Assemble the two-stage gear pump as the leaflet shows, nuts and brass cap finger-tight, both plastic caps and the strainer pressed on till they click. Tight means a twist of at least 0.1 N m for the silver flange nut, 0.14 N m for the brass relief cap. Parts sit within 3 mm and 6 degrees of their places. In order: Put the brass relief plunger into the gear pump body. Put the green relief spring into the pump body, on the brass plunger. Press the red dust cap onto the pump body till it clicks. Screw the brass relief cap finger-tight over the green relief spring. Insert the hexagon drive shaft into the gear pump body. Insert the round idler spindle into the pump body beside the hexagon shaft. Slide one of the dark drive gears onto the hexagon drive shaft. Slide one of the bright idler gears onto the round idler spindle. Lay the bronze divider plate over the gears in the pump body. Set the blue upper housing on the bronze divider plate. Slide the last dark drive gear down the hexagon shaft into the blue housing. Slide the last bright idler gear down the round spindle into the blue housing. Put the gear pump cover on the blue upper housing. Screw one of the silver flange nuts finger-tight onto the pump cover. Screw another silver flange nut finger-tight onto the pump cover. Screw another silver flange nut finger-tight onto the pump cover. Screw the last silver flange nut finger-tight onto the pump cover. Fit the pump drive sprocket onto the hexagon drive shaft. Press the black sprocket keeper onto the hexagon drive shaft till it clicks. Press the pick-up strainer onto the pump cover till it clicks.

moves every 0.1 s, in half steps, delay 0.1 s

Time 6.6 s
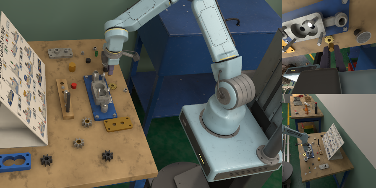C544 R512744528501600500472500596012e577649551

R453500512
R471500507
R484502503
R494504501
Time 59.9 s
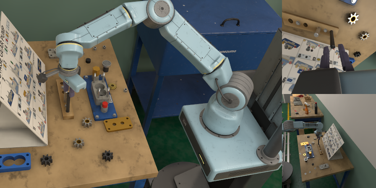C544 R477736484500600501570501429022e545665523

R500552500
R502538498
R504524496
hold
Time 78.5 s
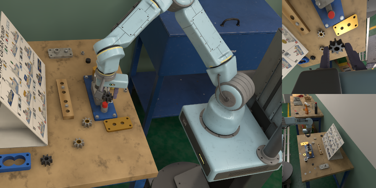C544 R507727480500600500600500509038e562651535

R484500591502478500500
R487502571500484500500
R492502547500490500500
R495500530502494500500
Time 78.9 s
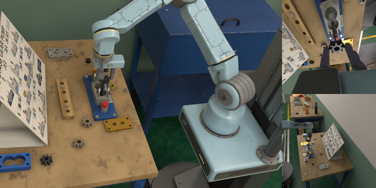C544 R504728500500600500597500525038e568652545

R497500514
R497500508500498500500
R500504504
R500508500
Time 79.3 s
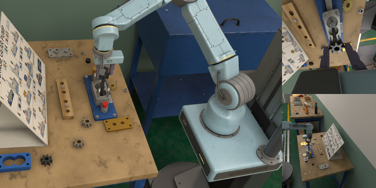C544 R503728505500600501596500528038e569652546

R500508498
hold
hold
hold
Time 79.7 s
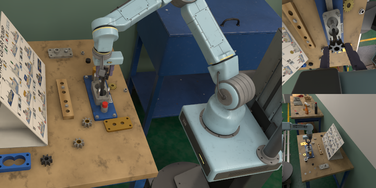C544 R503729505500600500596500529038e568653547

hold
R500502502
R500506502
R500512500
R500518500
R500528500
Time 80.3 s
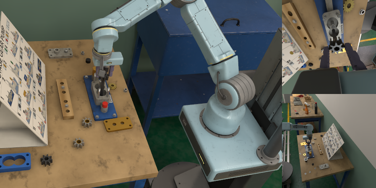C544 R503730505500600500596500529038e568654547

R500538500e487526511
R500550498
R500556500
R500552500
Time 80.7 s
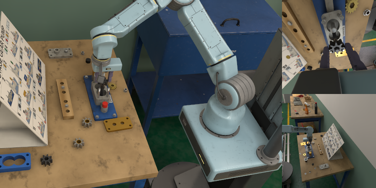C544 R503739505500600500596500529038e565659549

R502546500
R500532500
R500522500
hold
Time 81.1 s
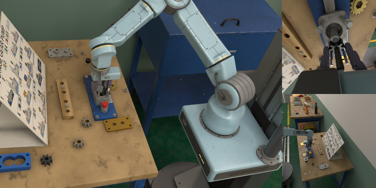C544 R503749505500600501596500529038e562664550

hold
hold
R500500500500500500510
R500500500500500500509
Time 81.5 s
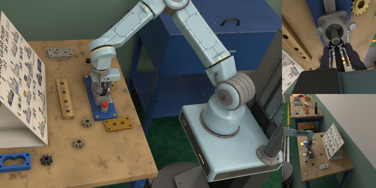C544 R503750505500600501596500529038e562665550

hold
hold
hold
hold
R498484500
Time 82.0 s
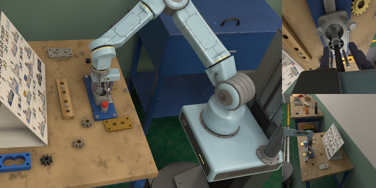C544 R503750505500600501596500529047e562665550

R496462500
R496440496
R495432487500502500500
R489448463500508500500
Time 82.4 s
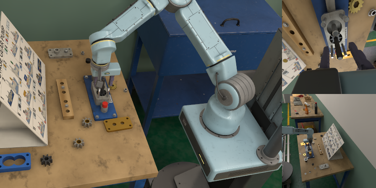C544 R502741504500600501596500529047e564661549

R482474438500514500500
R472494411500518498500
R467508399500522500500
R469534405500520500500
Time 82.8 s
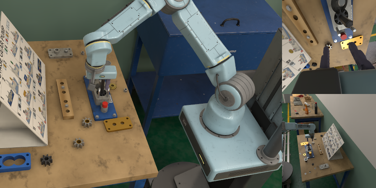C544 R498735489500600501598499518047e559658540

R475556425500516500500
R483574448500512500500
R489578465500508502500
R494562481498504502500
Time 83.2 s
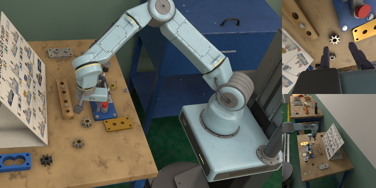C544 R493748474501600501600499506047e547665528

R497540490
R500518496500500500500
R502508498
hold
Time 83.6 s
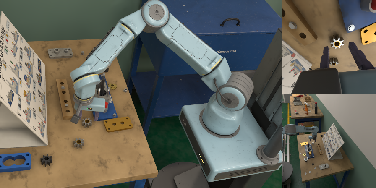C544 R492756472500600501600500505047e543671527

R500502502
Re499506506
hold
hold
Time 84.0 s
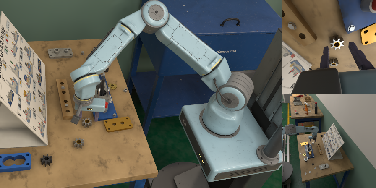C544 R492756472500600501600500505047e543672527

hold
R500506500
R500514500
R502520500
R506518501
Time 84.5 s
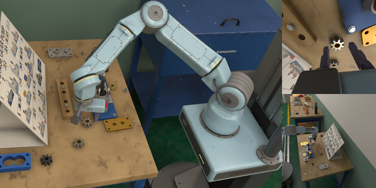C544 R492758472500600501600500505047e542673527

R504510500
R500504500500502500500
hold
R500500500500500500460
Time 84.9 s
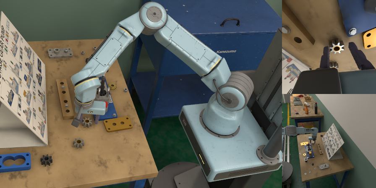C544 R493760472500600501600500505047e542674528

R500498500500500500460
R500500500500500500460
R500500500500500500461
hold
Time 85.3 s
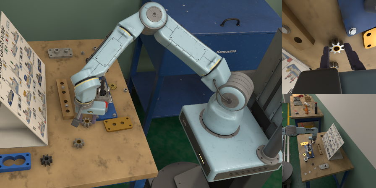C544 R493760472500600501600500505036e542674528

hold
hold
hold
R500482500
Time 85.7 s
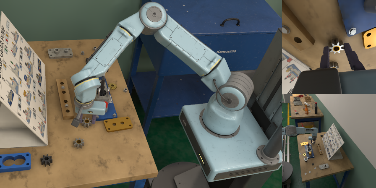C544 R493760472500600501600500505036e542674528

R500462502
R503432508500498500500
R504410520500496500500
R509400549500492500500
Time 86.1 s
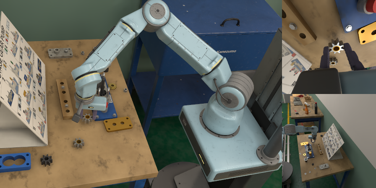C544 R493752473500600501600500505036e545669528

R515402576500486500500
R521412602500482500500
R523426615500480500500
R522452609500482498500
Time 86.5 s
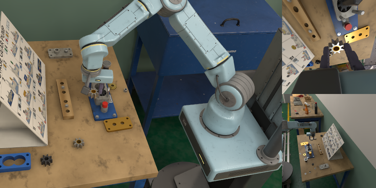C544 R496731488500600500599500515036e558656537

R518480590500484498500
R512496565500488500500
R510502547500492500500
R505508529
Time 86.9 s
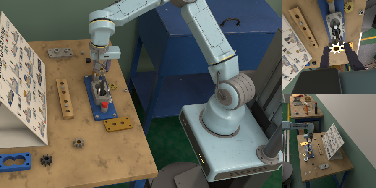C544 R500725508500600500596500526036e569652546

R503520516502498500500
R501542508
R500558502e482534518
R500556500e482534516
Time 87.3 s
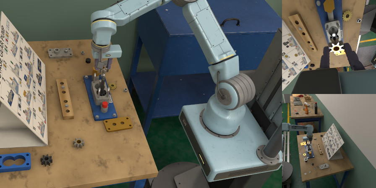C544 R501729512500600501596500528036e570654549

R500540500
R500522498
R500510500
hold
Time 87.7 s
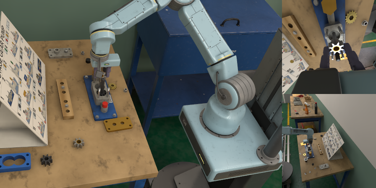C544 R501739512500600501596500528036e567660552

hold
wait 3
R498502500
R498506500498502498500
R500510500
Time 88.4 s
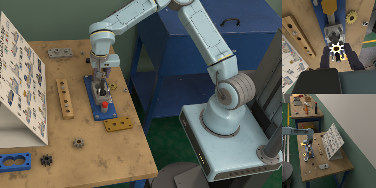C544 R501739512500600501596500528036e567660552

R500514500500500500500
R500520500
R500528500
R500532500
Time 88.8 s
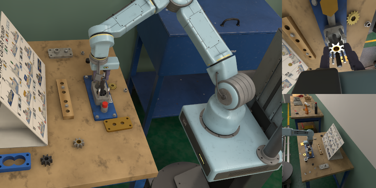C544 R501743513500600500596500528036e566662552

R500530500
R500522500
R500518500
R500518500
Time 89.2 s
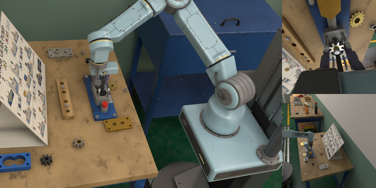C544 R501749513500600500596500528036e564665553

R500520500
hold
R500502500
hold
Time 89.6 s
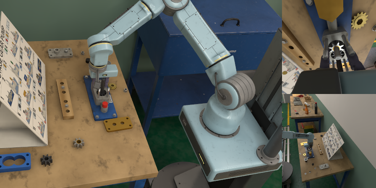C544 R501752513501600500596499528036e563667554

hold
R500500500500500500510
R500500500500500500509
hold
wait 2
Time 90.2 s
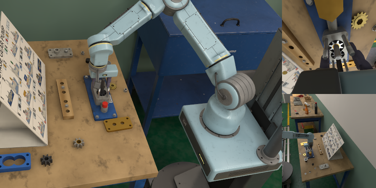C544 R501752513500600500596499528045e563667554

hold
R498482500
R498462498500498500521
R501438490502492500500
R504424480504484502500
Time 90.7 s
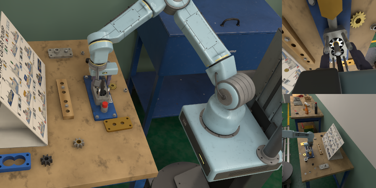C544 R501748512500600500596500529048e564665553

R510438455508464505500
R520466432513442507500
R534486411517420512500
R547496402519406516500
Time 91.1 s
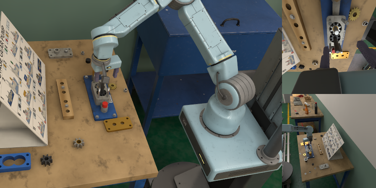C544 R503736503496600506585500553066e566655546

R561504405516400522500e506472474
R570514412510402523500
R579540429506408523500
R580566439502416520500
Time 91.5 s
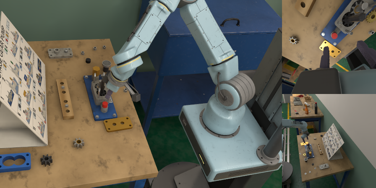C544 R515737483476597507528500596066e567649540

R571580454499432516500
R557576469497448514500
R540558480497466510500
R527538488497480506500
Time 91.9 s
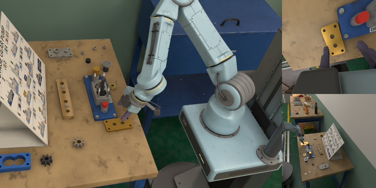C544 R530752472463593491476500597066e561655541

R515522493500490502500
R506510499500496500500
R500502500500498500500
hold
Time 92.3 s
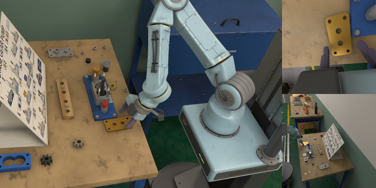C544 R534758471462592487466500594066e558661542

R500500500
hold
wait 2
R498504500
R498508500
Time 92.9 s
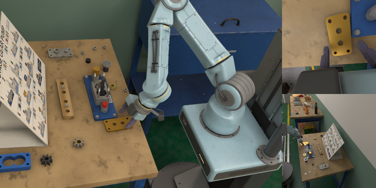C544 R535758471462592486466500594066e558661542

R500514500
R500520500
R500518502
R498510504
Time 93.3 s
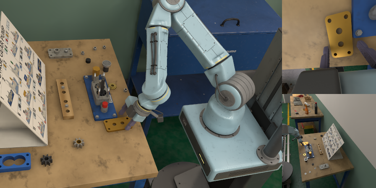C544 R534761471462592486466500594066e556664542

R500504504
hold
hold
R500500500500500500460
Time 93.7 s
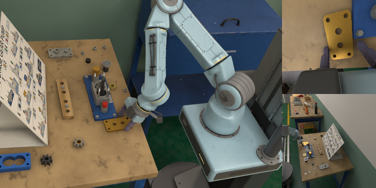C544 R534762471462592486466500594066e555665543

R500500500500500500460
R500500500500500500460
R500500500500500500460
R500500500500500500490
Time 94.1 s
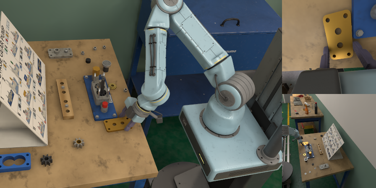C544 R534762471462592486466500594055e555665543

R500500500500500500490
R500500500500500500490
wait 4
R500484500
R500462500
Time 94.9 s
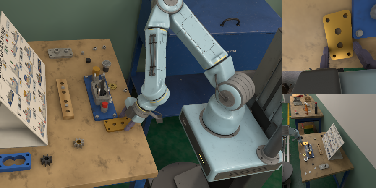C544 R534762471462592486466500594055e555665543

R498432504500504502500
R491408509500512502500
R476396522502534502500e578410487
R456396538502556500500e572420481
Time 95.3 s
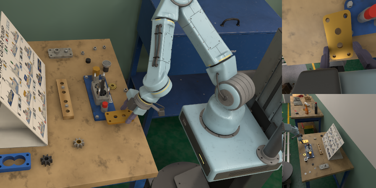C544 R533749472462592488470500595055e565654543

R439408555500580500500e554440477
R425420569500600502500e531456469
R423450573500608502500e497478464
R423476573500608502500
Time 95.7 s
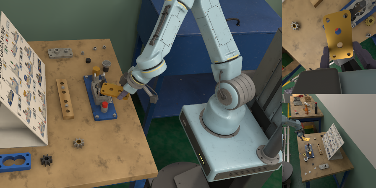C544 R521729484461592511526500597055e576640538

R429492568502600500500
R440498559502588500500
R454500544502568502500
R467502533502548500500
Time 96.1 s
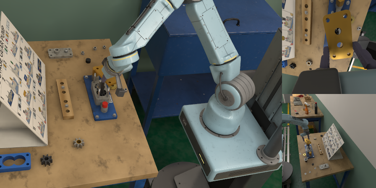C544 R508726496476592532580500560055e569642532

R480514520502530500500
R489524511502518500500
R495522506500510500500
R498510502
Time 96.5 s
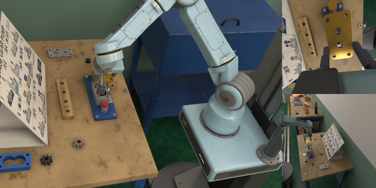C544 R502730503488591539595500530055e563646530

hold
R500500500
hold
hold
R500498500502500500500
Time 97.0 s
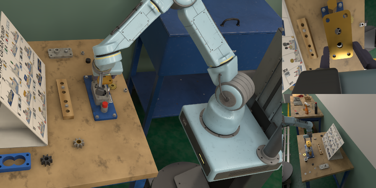C544 R501731503488592539596500528055e562647531

hold
hold
R500502500
R500506500502498498500
R500510500
